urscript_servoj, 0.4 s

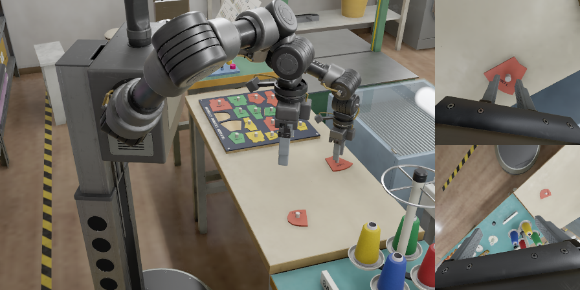R joints 147 37 -124 115 -76 41 167, 439 -295 434, 0 0 -100, 13 99 0, 110. L joints 83 14 -114 41 -67 15 94, 658 278 41, -1 0 -100, 46 89 0, 32. Torso joints 781. Base. Camera 383 -1244 1033, -9 84 -54, 100 9 -1
servoj([2.5672, 0.6465, -2.1652, 2.0121, -1.3277, 0.7174, 2.9189]) # right
rq_move(0) # right
servoj([1.4423, 0.2506, -1.9974, 0.7115, -1.1694, 0.2593, 1.6337]) # left
rq_move(180) # left
set_torso([0.781])
set_base([0.000, 0.000, 0.0000])

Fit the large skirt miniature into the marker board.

servoj([1.4318, 0.2456, -2.0004, 0.6977, -1.1594, 0.2595, 1.6296]) # left
set_base([0.000, 0.000, -0.0003])
